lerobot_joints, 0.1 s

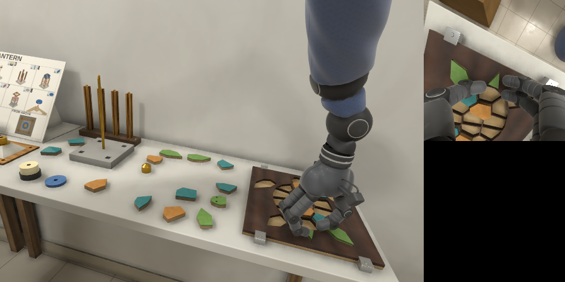R joints 9 118 -58 87 -43 29 -11, 318 -1023 28, 1 0 -100, -8 100 -1, 28, tips 0 -26 159, 15 24 160, -15 24 161. Torso joints 639. Base. Camera -91 -711 409, 91 -13 -39, -9 -99 11
{"j1.pos": 9.1, "j2.pos": 118.0, "j3.pos": -57.9, "j4.pos": 86.8, "j5.pos": -42.9, "j6.pos": 29.3, "j7.pos": -11.4, "grip.pos": 18, "thumb_x.pos": 0.0, "thumb_y.pos": -26.3, "thumb_z.pos": 159.0, "index_x.pos": 15.2, "index_y.pos": 24.0, "index_z.pos": 160.3, "middle_x.pos": -15.2, "middle_y.pos": 24.3, "middle_z.pos": 160.8, "t1.pos": 638.6, "forward.pos": 0.0, "left.pos": 0.0, "turn_left.pos": 0.0}

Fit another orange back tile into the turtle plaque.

{"j1.pos": 10.3, "j2.pos": 119.8, "j3.pos": -56.9, "j4.pos": 89.7, "j5.pos": -44.4, "j6.pos": 28.9, "j7.pos": -8.2, "grip.pos": 28, "thumb_x.pos": 0.0, "thumb_y.pos": -33.1, "thumb_z.pos": 159.1, "index_x.pos": 15.2, "index_y.pos": 31.9, "index_z.pos": 160.3, "middle_x.pos": -15.2, "middle_y.pos": 32.2, "middle_z.pos": 159.8, "t1.pos": 638.6, "forward.pos": -0.1, "left.pos": 0.0, "turn_left.pos": 0.0}
